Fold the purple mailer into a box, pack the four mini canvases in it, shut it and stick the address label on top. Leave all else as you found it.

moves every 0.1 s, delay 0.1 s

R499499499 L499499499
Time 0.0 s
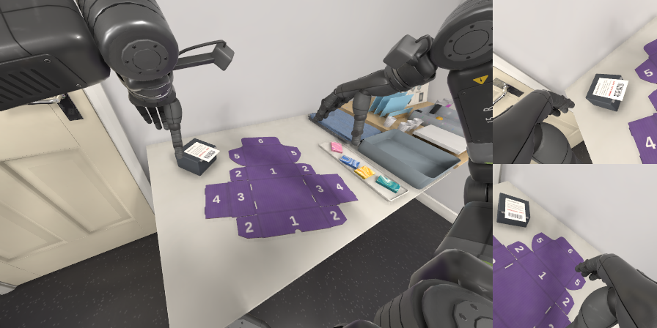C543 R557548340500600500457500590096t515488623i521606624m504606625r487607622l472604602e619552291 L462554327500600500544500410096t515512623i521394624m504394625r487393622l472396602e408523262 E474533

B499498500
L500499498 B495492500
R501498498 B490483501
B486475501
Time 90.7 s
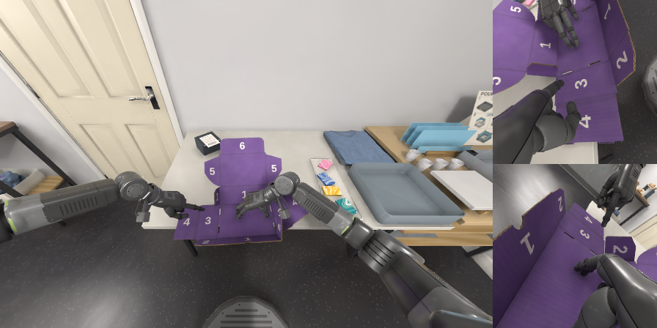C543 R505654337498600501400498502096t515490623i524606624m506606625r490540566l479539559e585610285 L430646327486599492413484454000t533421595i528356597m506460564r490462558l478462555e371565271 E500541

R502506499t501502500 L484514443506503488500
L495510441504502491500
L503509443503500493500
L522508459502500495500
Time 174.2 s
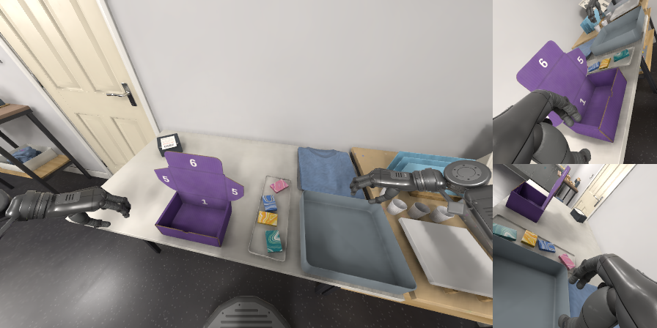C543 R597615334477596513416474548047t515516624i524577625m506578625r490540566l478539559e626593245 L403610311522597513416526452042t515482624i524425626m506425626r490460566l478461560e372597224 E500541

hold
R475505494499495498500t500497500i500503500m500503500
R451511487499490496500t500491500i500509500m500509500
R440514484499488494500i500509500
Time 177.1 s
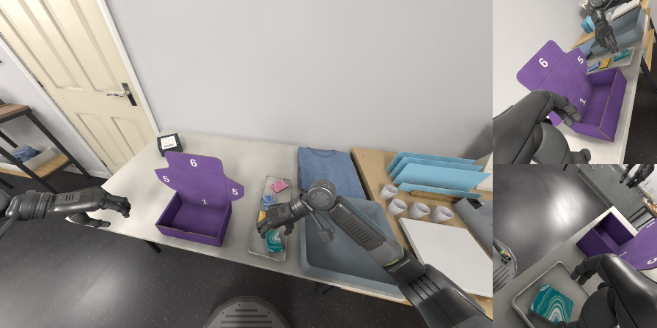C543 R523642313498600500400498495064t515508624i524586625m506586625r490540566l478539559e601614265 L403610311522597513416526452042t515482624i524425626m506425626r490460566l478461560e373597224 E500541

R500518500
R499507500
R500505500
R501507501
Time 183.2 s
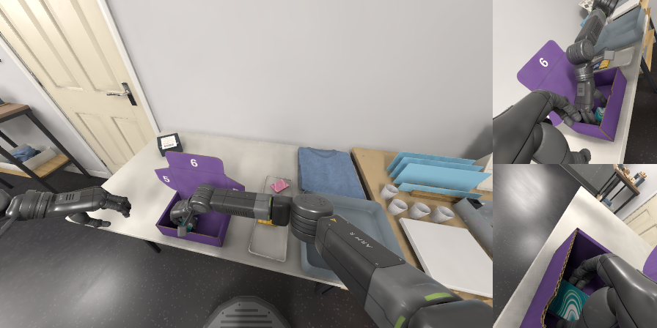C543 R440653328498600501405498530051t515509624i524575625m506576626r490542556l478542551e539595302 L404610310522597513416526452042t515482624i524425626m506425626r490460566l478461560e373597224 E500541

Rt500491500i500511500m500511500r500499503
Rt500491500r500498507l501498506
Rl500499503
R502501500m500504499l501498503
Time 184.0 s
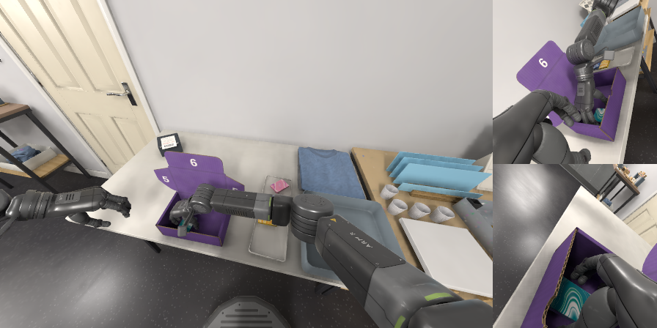C543 R440653328498600501405498530070t515502624i524587625m507587625r490540565l479539559e539595302 L404610310522597513416526452042t515482624i524425626m506425626r490460566l478461560e373597224 E500541

R502483500t500514500i499493500m500493499r500500497l501500497
R501465500t500501500i500502500m500502500r500500501l500500501
R501448500l500500502e502475513
R509445498500499500500r500500502l500500502e512464517
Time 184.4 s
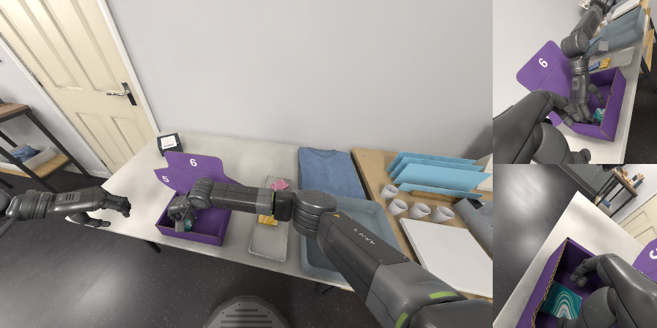C543 R440643328498600501405498530058t515511625i523583625m507584625r490540564l479539558e541592304 L404610310523597513416526452042t515482624i524425626m506425626r490460566l478461560e373597224 E500541

R524453495500497500500r500500501l500500501e526468516
R541470491499495500500e540482510
R554485488499494500500e552493504
R560495487500493500500e557502496
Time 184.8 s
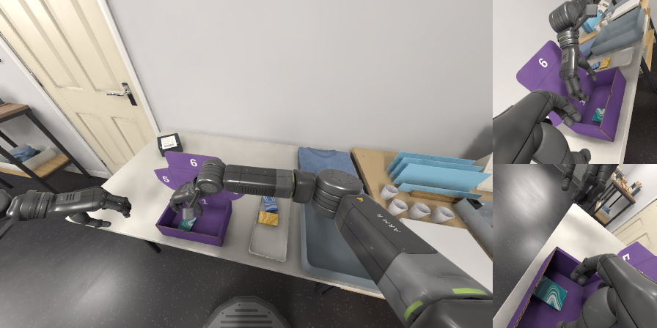C543 R452626325498600501403498525065t515507624i524586625m507587625r490540566l479539560e552580310 L404611310523597513416526452042t515482624i524425626m506425626r490460566l478461560e374597224 E500541

R562499486499493500500e558507490
R561499486499493500500
R560500486499493499500
R561499486500493499500
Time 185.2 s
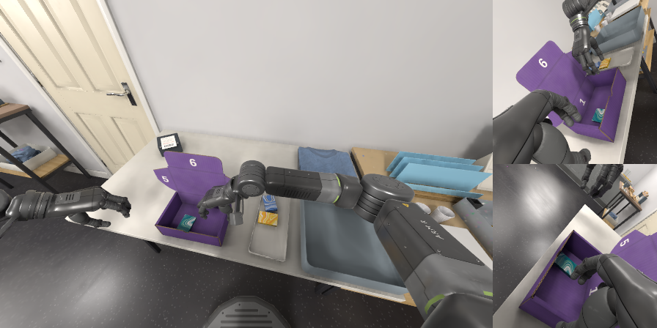C543 R477625320497600501401497516065t515507624i524586625m507587625r490540566l479539560e577581307 L404610310523597513416526452042t515482624i524425626m506425626r490460566l478461560e373597224 E500541

R561499486500492499500
R561501492499492500500
R561503501499492500500
R555506517499491500500
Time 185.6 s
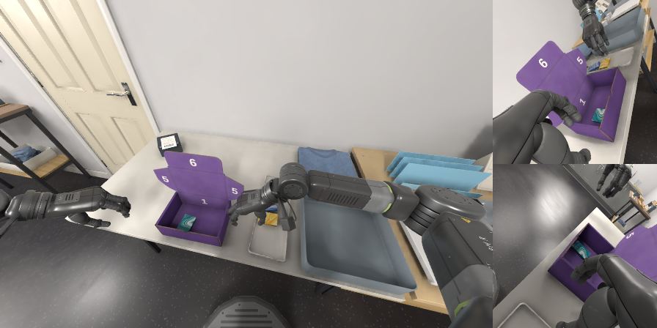C543 R503625315497600501400497505065t515507624i524586625m507587625r490540566l479539560e600579296 L403610310523597513416526452042t515482624i524425626m506425626r490460566l478461560e373597224 E500541

R541508536499491499500
R529511551499492499500
R519512557500492500500e482502515
R514512558500493500500e474502520
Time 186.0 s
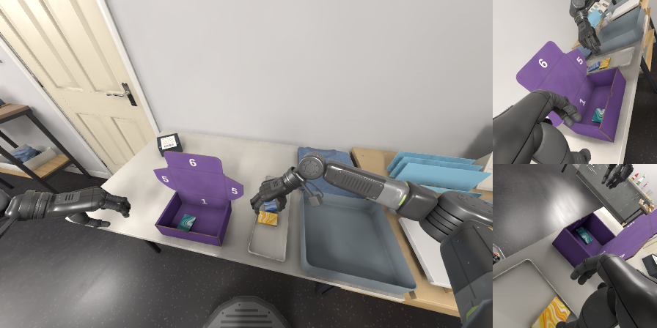C543 R519629332498600499400498493065t515507624i524586625m507587625r490540566l479539560e607578291 L403610310522597513416526452042t515482624i524425626m506425626r490460566l478461560e373597224 E500541

R513512559500493500500e467503523
R511509546501494500500
R506504521
R503500505
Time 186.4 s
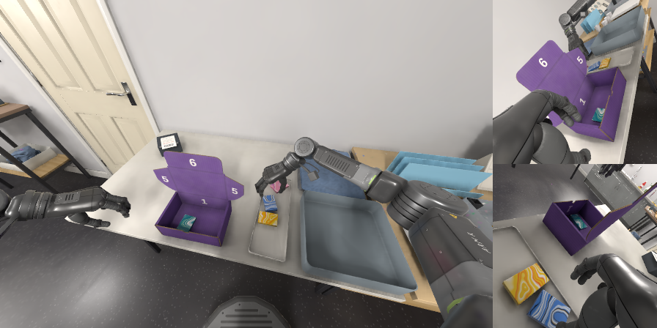C543 R523633352497600499401497483065t515507624i524586625m506587625r490540566l479539560e595579299 L403610310522597513416526451042t515482624i524425626m506425626r490460566l478461560e373597223 E500541

hold
hold
R501500500
R501503500t500501500
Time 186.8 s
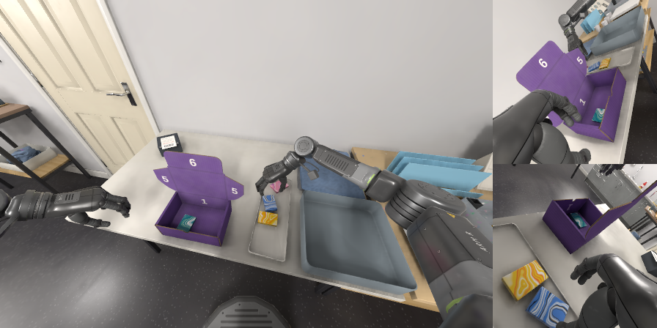C543 R524633353498600500401498483065t515507624i524586625m506587625r490540566l479539560e594579300 L403610310522597513416526452042t515482624i524425626m506425626r490460566l478461560e373597224 E500541

R501521501500502500500t500505500i500497500m500498500r500500499l500500499
R501540501500504500500t500501500i500499500m500499500r499500500l501500500
R501543500t500504500i500497500m500498500r500500499
R502531500t500499500i500501500m500499500r500500501
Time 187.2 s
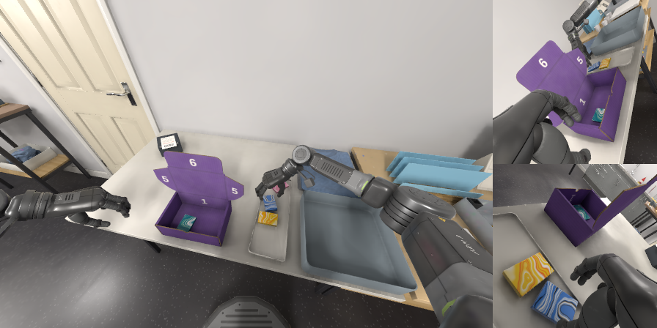C543 R524645353498600500401498487061t515509624i524585625m506586625r490540566l479539559e593584299 L403610310522597513416526452042t515482624i524425626m506425626r490460566l478461560e373597224 E500541

R503516500
R505506500i500501500
R505505500m500501500
R503507499
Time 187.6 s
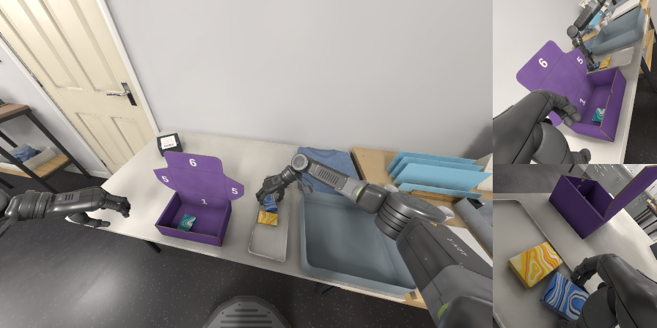C543 R525651354498600500401498487061t515509624i524585625m506585625r490540567l479539560e591588298 L403610310522597513416526452042t515482624i524425626m506425626r490460566l478461560e373597224 E500541

R501506499
Rm500502501
Rm500503502
Rm499504502
Rt500503500i500497500m499499502
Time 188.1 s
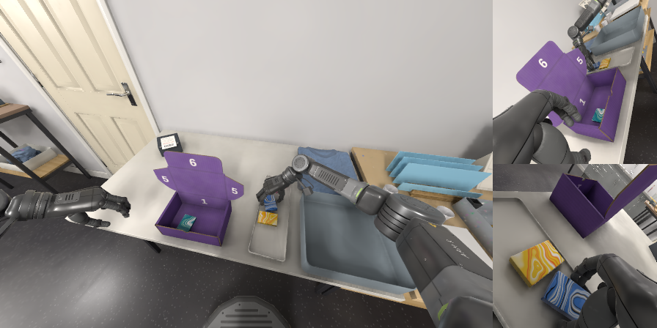C543 R525652354496600501401497487060t515509624i524585625m507583624r490540567l479539560e591589298 L403610310522597513416526452042t515482624i524425626m506425626r490460566l478461560e373597224 E500541

Rt500505500i500495500m500496501
Ri500495500m500496501
Rt500505500i500495500m500494500
Ri500495500m500494500
Ri500495500m500494500
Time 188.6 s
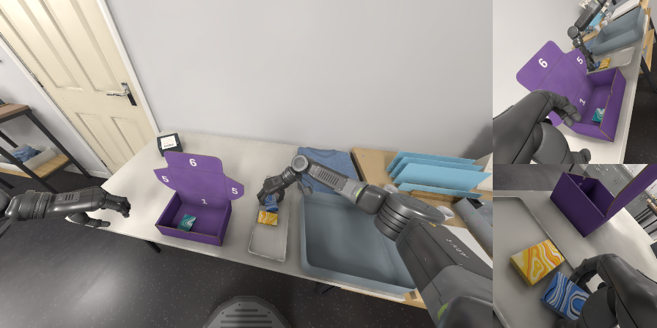C543 R525652354498600500401498487054t515510624i524580625m506579626r490540567l479539560e591588298 L403610310523597513416526452042t515482624i524425626m506425626r490460566l478461560e373597224 E500541

Rt500505500i500495500m500494500
Rt500506500i500495500m500497500
Rt500501500i500495500m500500499
Rt500505500i500499500m500497499r500500499
Rt500510499i500498499m500495498r500500498l500500498
